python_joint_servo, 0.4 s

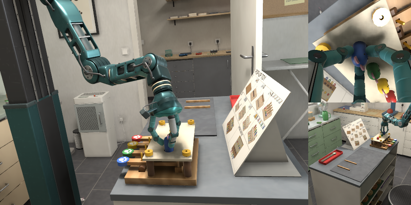R joints 25 22 79 -24 -69 -142, 499 -242 126, 0 0 -100, -48 88 0, 23, tips 0 -20 152, 18 10 152, -16 9 152. Torso joints 827. Base. Camera 612 -959 466, -19 94 -28, 98 17 -10
arm.servo_j([0.437, 0.391, 1.381, -0.418, -1.209, -2.477])
arm.gripper.move(0.023)
arm.move_thumb(0.000, -0.020, 0.152)
arm.move_index(0.018, 0.010, 0.152)
arm.move_middle(-0.016, 0.009, 0.152)
torso.move(0.827)
base.move(0.000, 0.000, 0.000)

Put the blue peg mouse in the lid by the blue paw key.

arm.servo_j([0.437, 0.388, 1.325, -0.428, -1.153, -2.450])
arm.gripper.move(0.008)
arm.move_thumb(0.000, -0.012, 0.148)
arm.move_index(0.006, 0.004, 0.146)
arm.move_middle(-0.005, 0.003, 0.146)
